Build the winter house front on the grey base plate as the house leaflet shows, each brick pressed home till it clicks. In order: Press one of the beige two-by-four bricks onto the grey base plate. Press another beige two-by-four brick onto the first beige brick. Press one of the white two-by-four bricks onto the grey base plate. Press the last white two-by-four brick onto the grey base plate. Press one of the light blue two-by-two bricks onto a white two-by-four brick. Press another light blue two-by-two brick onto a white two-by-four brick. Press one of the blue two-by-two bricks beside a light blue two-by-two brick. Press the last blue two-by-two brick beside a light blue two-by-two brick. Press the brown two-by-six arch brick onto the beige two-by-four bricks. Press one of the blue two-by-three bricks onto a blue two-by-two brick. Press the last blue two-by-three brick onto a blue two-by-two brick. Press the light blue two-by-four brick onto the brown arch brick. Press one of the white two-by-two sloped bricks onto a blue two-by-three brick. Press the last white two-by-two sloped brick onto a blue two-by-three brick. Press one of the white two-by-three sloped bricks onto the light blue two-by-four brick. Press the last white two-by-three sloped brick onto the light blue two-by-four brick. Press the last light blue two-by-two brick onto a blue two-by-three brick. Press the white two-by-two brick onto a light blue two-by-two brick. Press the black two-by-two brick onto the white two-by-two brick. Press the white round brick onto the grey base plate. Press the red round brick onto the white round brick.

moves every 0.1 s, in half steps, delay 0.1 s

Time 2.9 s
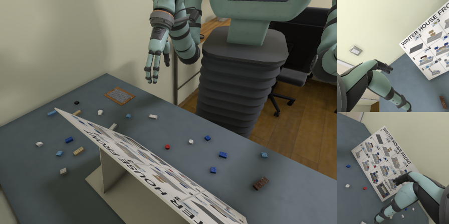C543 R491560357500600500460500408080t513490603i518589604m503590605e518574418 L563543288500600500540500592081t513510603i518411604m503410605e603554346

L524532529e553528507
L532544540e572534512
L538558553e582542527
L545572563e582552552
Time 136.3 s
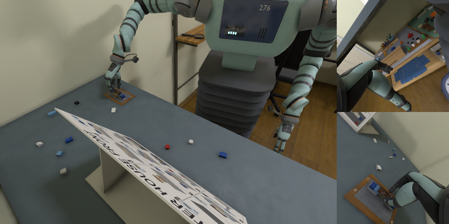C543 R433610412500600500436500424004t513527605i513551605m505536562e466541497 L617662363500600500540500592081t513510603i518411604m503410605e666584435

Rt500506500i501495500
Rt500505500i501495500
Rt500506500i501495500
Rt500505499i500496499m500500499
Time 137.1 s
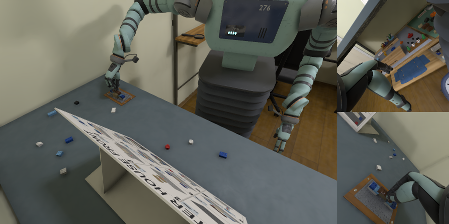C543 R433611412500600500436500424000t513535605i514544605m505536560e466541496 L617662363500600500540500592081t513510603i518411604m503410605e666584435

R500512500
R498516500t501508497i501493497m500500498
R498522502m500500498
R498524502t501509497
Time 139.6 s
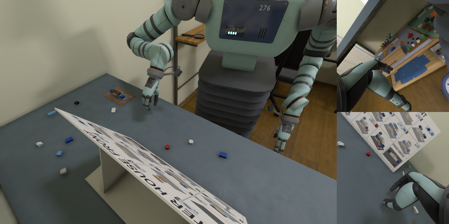C543 R482609373500600500443500418014t513520604i513558605m505536562e458577456 L617662363500600500540499592081t513510603i518411604m503410605e666584435

R596500420500494498500
R596500422500494498500e569552386
R596500422500494500500e570534392
R594500423500494500500e573522399
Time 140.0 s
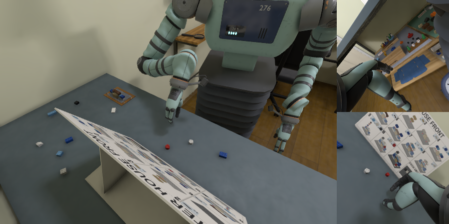C543 R503610355500600500446500416014t513520604i513558605m505536562e472593429 L617662362500600500540499592081t513510603i518411604m503410605e666584435

R593500425500494498500e570510408
R587500428498494498500e561500417
R576500435e553490428
R567502444498496498500e544486440
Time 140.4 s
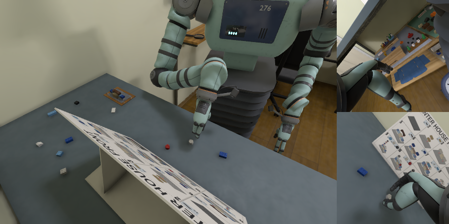C543 R525610338500600501450500413014t513520604i513558605m505536562e489596408 L617662362500600500540499592081t513510603i518411604m503410605e666584435

R555502456e534484453
R540504466e525486464
R527508476
R516510486500498500500
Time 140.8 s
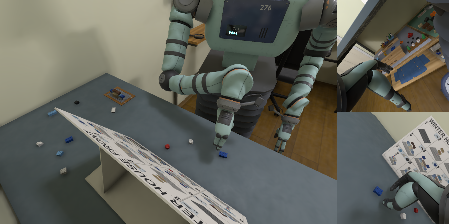C543 R538611328500600500452500412014t513520604i513558605m505536562e498593397 L617662362500600501540499592081t513510603i518411604m503410605e666584435

R507504495
hold
hold
R498498502
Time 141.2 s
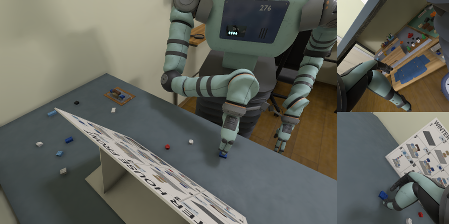C543 R540613326500600500453500412014t513520604i513558605m505536562e499592395 L617662362500600501540499592081t513510603i518411604m503410605e666584435

hold
hold
hold
R498508498500494500500
R497520494500488500500
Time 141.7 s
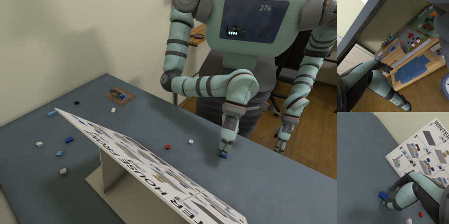C543 R540613326500600500453500412014t513520604i513558605m505536562e499592395 L617662362500600501540499592081t513510603i518411604m503410605e666584435

R497522496500490498500
R498518500
R500512502
R500508502
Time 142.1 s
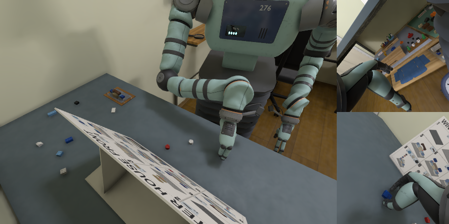C543 R540618325500600500458501409014t513520604i513558605m505536562e495591395 L617662362500600501540499592081t513510603i518411604m503410605e666584435

hold
hold
Rt500503500i500497500
Rt500505500i500495500
Ri500495500
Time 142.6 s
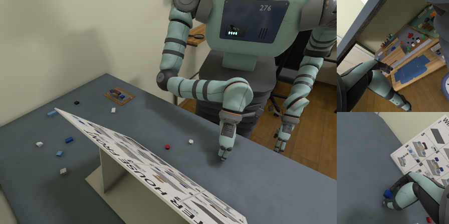C543 R540619325500600500458501409013t513521604i513557605m505536562e495591395 L617662362500600501540499592081t513510603i518411604m503410605e666584435

Rt500504500i500495500
Rt500504500i501495500
Rt500504500i501495500
Rt500499500i500499500
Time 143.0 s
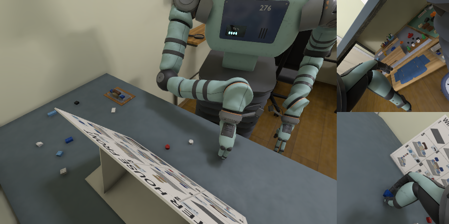C543 R540619325500600500458501409006t513526605i513552606m505536562e495591395 L617662362500600501540499592081t513510603i518411604m503410605e666584435

Rt500505499i500494498m500500499
Rt501510497i502489496m500500497
Rt501514495i502487495
Rm500500497
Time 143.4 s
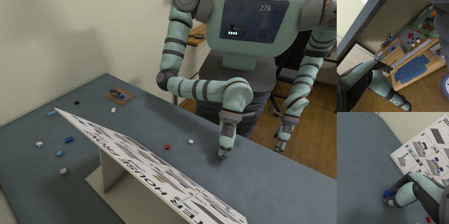C543 R540619325500600500458501409004t513526604i513550605m505536561e495591395 L617662362500600501540499592081t513510603i518411604m503410605e666584435

Rt501514496i502487496m500500497
hold
Rm500500497
Ri502487495
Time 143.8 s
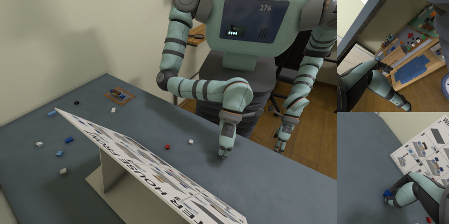C543 R540619325500600500458501409003t513527604i514550606m505536557e495591395 L617662362500600501540499592081t513510603i518411604m503410605e666584435

R498496502
R497486505m500500498
R491474509e494498501
R477468521498502500500e484502512
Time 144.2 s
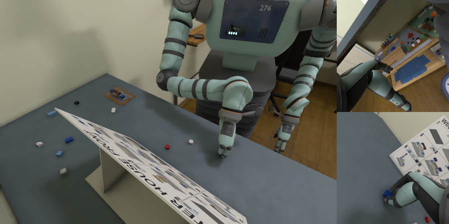C543 R539617325500600500458501409003t513527604i514550605m505536555e495591395 L617662362500600501540499592081t513510603i518411604m503410605e666584435

R458468536t502513495m500501498e474510530
R439478553500504500500e460514550
R424488565502506500500e448512566
R413492574502506500500e438506581
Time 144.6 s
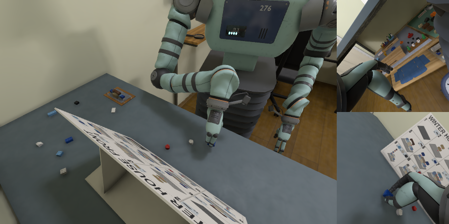C543 R529612333501600500456500410004t513527604i514550605m506537553e488593401 L617662362500600501540499592081t513510603i518411604m503410605e666584435

R406494581500508502500e432498592
R402494582500508502500e430488596
R402494582502508502500e429474602
R402494582502510500500e430460606
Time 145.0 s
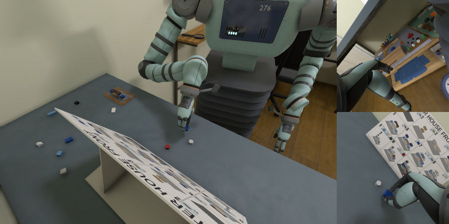C543 R507611350501600500451500413004t513527604i514550605m506537553e473592421 L617662362500600501540499592081t513510603i518411604m503410605e666584435

R402494582500510500500e432444612
R404494582500510502500e439428617
R404492582500510502500e449412618
R404492582502508502500
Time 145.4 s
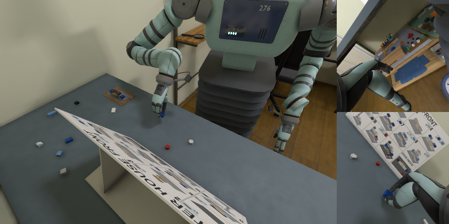C543 R485610368500600499445500417004t513527604i514550605m506537553e458580445 L617662362500600500540499592081t513510603i518411604m503410605e666584435

R404494582502508500500
R406494577500510500500
R409494575500508502500
R419492570500506502500
